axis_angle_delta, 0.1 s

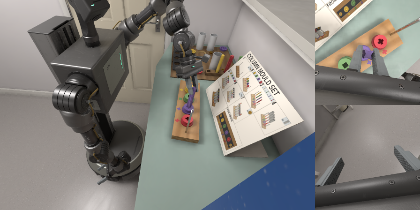R 16 -327 367, -71 -60 -37, -47 79 -39, 110. L 523 -74 1031, 35 -36 -86, -72 -70 0, 21. Base. Camera 447 -599 1487, -11 66 -74, 98 18 2

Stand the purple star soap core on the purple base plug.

left position: 0.0 0.0 0.0; gripper: 3.2
base: 0.0 0.0 0.0
